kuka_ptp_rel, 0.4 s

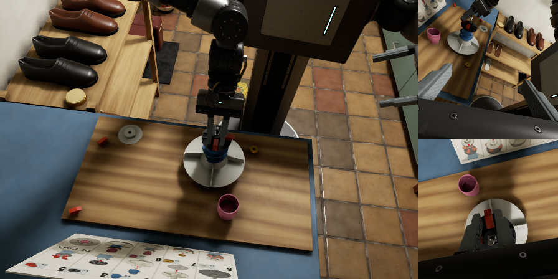R joints 121 26 -109 126 -71 -11 3, 533 -164 1037, 51 5 -86, 10 -99 0, 21. L joints 72 63 -27 134 -62 37 -65, 374 189 1182, 4 -87 -49, -96 -17 22, 110. Torso joints 696. Base. Camera 997 -116 1743, -54 -8 -84, -21 98 5

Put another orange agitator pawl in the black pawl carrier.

R: PTP_REL {A1 9.56, A2 5.20, A3 -3.86, A4 -0.14, A5 1.22, A6 8.17, A7 -1.18}
R: GRIP(29.9)
L: PTP_REL {A1 0.32, A2 -0.30, A3 -0.14, A4 -0.13, A5 -0.23, A6 -0.08, A7 0.13}
SET_torso({t1 -0.8})
